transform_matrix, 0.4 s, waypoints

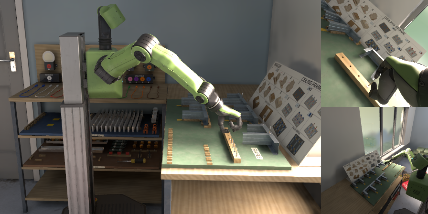R 589 -457 66, 13 -5 -99, 98 15 12, 5, tips 17 33 106, 18 61 108, 6 43 74, -10 40 66. Base. Camera 186 -1810 579, 8 96 -28, 100 -8 0
matrix: -0.138 0.982 0.131 0.589 0.988 0.146 -0.051 -0.457 -0.070 0.122 -0.990 0.066; gripper: 0.005; thumb: 0.017 0.033 0.106; index: 0.018 0.061 0.108; middle: 0.006 0.043 0.074; ring: -0.010 0.040 0.066
base: 0.000 0.000 0.000

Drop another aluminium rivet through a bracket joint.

matrix: -0.029 0.991 0.127 0.589 0.997 0.037 -0.065 -0.457 -0.069 0.125 -0.990 0.039; thumb: 0.017 0.032 0.106; index: 0.018 0.062 0.108; middle: 0.006 0.044 0.074
